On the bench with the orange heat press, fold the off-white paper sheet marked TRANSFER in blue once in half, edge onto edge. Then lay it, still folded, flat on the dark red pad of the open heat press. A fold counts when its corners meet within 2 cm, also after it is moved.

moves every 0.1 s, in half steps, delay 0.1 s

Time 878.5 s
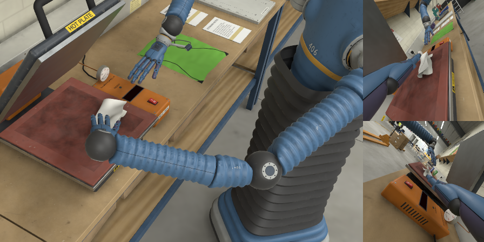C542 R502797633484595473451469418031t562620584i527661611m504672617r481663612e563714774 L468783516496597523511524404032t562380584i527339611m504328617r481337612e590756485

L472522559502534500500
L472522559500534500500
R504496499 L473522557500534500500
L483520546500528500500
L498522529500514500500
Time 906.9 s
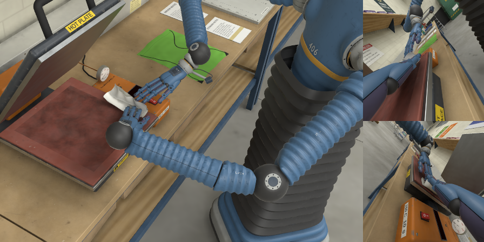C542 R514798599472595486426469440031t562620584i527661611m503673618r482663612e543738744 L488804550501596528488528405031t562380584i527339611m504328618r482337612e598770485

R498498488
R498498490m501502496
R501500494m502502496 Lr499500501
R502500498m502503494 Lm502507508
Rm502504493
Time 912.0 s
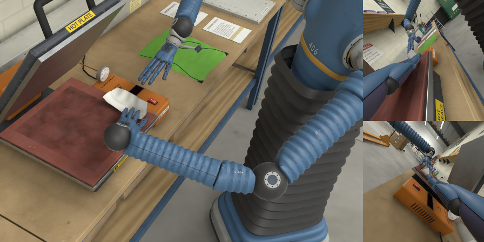C542 R512799634484595473451469419031t562620584i527661611m504673617r482663612e568717778 L486803547501596527488527405031t562380584i527339611m505328618r482338612e597768485

L492500479m499507507
L492496483
L495494487m499506507
L498492492
L501492496m499505505r500499499
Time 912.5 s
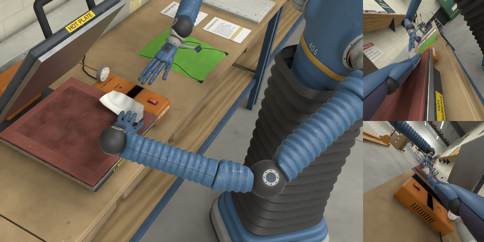C542 R512799634484595473451469419031t562620584i527661611m504673617r482663612e568717778 L483803543501596527488527404031t562380584i527339611m505330620r481338613e596766485

L501490496m499504504
L501488496m499502503
L502488498m499501501
L504488497m500499499
L504488497m500497496
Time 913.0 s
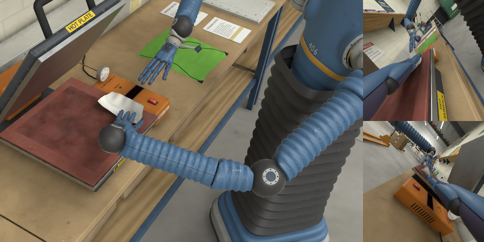C542 R512799634484595473451469419031t562620584i527661611m504673617r482663612e568717778 L483801542501597526488526404029t562380584i527339611m504332623r481337612e595765485

L502486498m501496495
L502486498m501497496
L502486498
L501484496m500499499
L498480492
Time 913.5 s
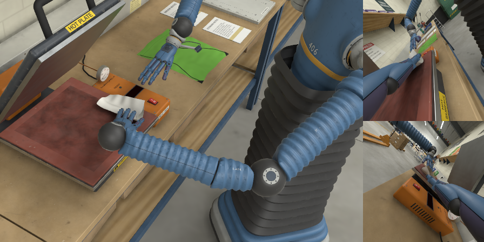C542 R512799634484595473451469419031t562620584i527661611m504673617r482663612e568717778 L483798542501597525488525404031t562380584i527339611m504328618r481337612e595764484

L497478486
L497476484
L497476484
L499474484
L504474481500494500500e500498498
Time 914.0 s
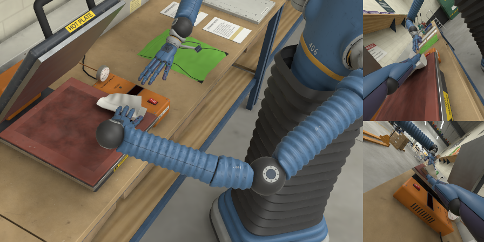C542 R512799634484595473451469419031t562620584i527661611m504673617r482663612e568717778 L481793538501597525488525404032t562380584i527339611m504328617r481337612e594760483

L514472479500488500500
L528474476500480500500
L541470473500474500500
L549472471502470498500
L546472474502470498500
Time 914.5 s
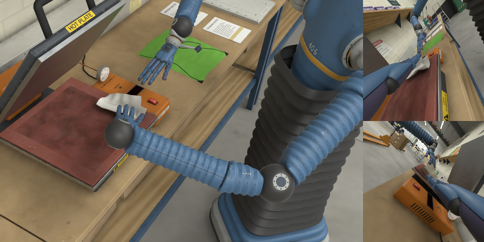C542 R512799634484595473451469419031t562620584i527661611m504673617r482663612e568717778 L487786532497597525504525403032t562380584i527339611m504328617r481337612e605763472

L527482484502482500500
L511492496500494500500
hold
hold
L478502511500512500500
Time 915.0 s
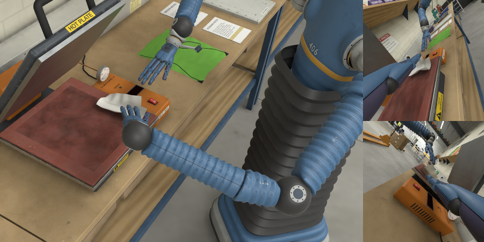C542 R512799634484595473451469419031t562620584i527661611m504673617r482663612e568717778 L491784530495597524515525404032t562380584i527339611m504328617r481337612e610763468

L456506524500522500500
L445510532500528500500
L445510530500528500500
L447508529500526500500
L448508527500526500500
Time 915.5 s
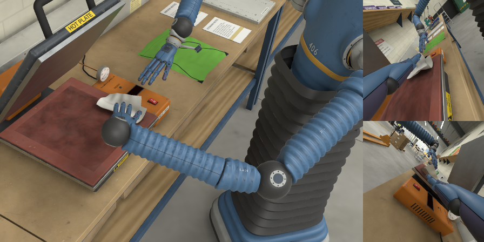C542 R512799634484595473451469419031t562620584i527661611m504673617r482663612e568717778 L481786536500597525497525403032t562380584i527339611m504328617r481337612e595759481

L450510527500526500500
R504496497500498500500 L455512528498524502500
L468516525498518502500
L482518522498512500500
L488520519498508500500
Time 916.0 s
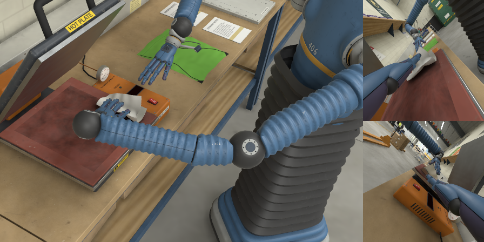C542 R512799634484595473452469418031t562620584i527661611m504673617r482663612e568717778 L468790543505597525476526406032t562380584i527339611m504328617r481337612e578750501

L488520521500508500500
L486520521500510500500
L486520521500510500500
L493518514
L499514506498502502500
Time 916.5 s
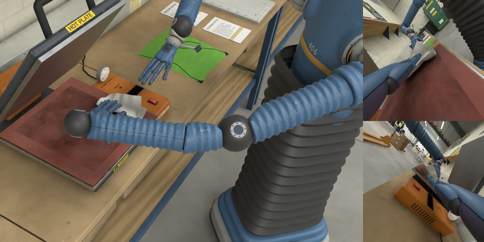C542 R512799634484595473452469418031t562620584i527661611m504673617r482663612e568717778 L464798550508597525468526409032t562380584i527339611m504328617r481337612e569746515

L504510499
L506508499
L506510499500500500500
L504510501
L504510501
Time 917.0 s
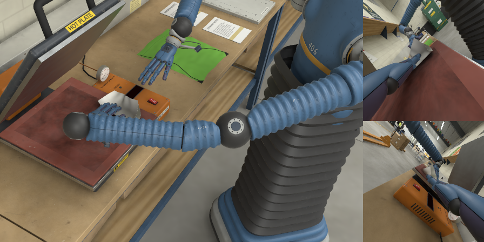C542 R512799634484595473452469418031t562620584i527661611m504673617r482663612e568717778 L463801550508597524467525409032t562380584i527339611m504328617r481337612e569747516

L506510499500498500500
L512508491500490500500
L519504482500480500500i500501501
R504496497 L525502472500474500500m500502502r500501501
L525500472498472502500i500501502m500503504
